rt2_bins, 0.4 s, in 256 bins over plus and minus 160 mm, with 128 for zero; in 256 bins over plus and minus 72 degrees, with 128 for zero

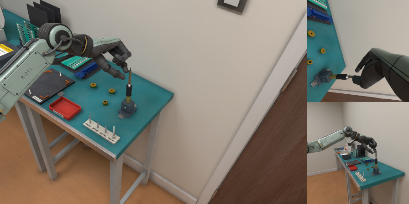R 617 -273 187, 7 -67 -74, 99 -4 13, 4, tips 20 39 147, 22 71 149, 8 53 89, -13 49 79. Camera -31 -483 702, 72 10 -69, 25 -96 13

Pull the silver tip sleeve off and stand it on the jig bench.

0 127 116 128 128 128 128 237 127 128 129 127 131 129 128 128 129 128 128 129
